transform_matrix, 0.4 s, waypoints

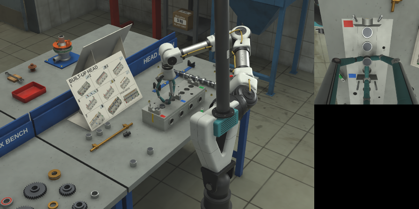R 544 -267 101, 0 0 -100, 91 -41 0, 26, tips 0 -17 199, 17 11 199, -18 11 199. Base. Camera -820 1219 1388, 58 -60 -54, -72 -69 -2
matrix: 0.411 0.912 -0.004 0.544 0.912 -0.411 0.000 -0.267 -0.002 -0.004 -1.000 0.101; gripper: 0.026; thumb: 0.000 -0.017 0.199; index: 0.017 0.011 0.199; middle: -0.018 0.011 0.199
base: 0.000 0.000 0.000

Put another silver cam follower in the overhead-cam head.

matrix: 0.411 0.911 -0.004 0.544 0.911 -0.411 0.000 -0.266 -0.002 -0.003 -1.000 0.099; gripper: 0.012; thumb: 0.000 -0.009 0.196; index: 0.004 0.004 0.195; middle: -0.004 0.003 0.194
